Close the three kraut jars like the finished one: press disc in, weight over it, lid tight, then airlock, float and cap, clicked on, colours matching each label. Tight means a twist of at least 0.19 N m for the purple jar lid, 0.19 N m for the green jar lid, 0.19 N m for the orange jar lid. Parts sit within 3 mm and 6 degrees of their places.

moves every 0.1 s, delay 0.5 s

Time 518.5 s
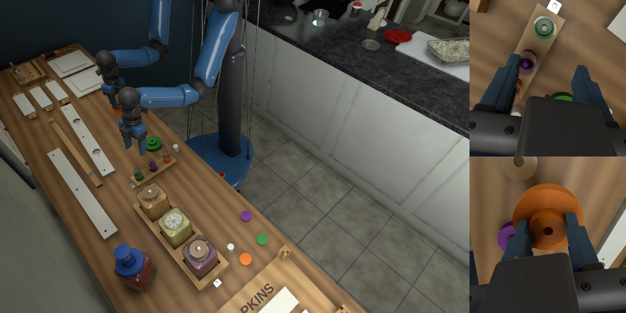C552 R368736506497600494456493411040e410704573 L405729433490598480412500547062e468700492

R459502542 L474512554504499499500
R460501542502501499500 L474512554504499499500
R464501538503501499500 L474513554504499499500
R470502532502500499500 L474512554503499499500
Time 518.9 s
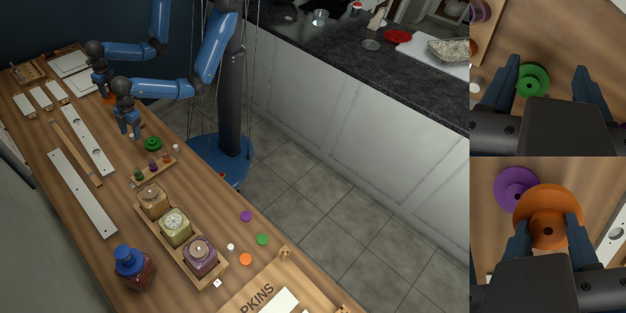C552 R348737528495600495456493410040e406706582 L392736461493599486411500546062e465701503

R477504523502500499500 L474512554503499499500
R485507515502500499500 L474512554504499499500
R492505507 L475512554504499498500
R498501502500500500500 L475512553504499499500
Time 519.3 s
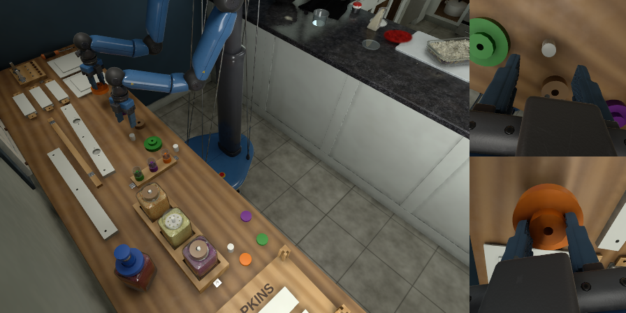C552 R333738544497600497455496411040e401705584 L382741482495599490411500545062e461700508

L477511549504499500500
L480510542503500499500
L485510532502500499500
L490511521
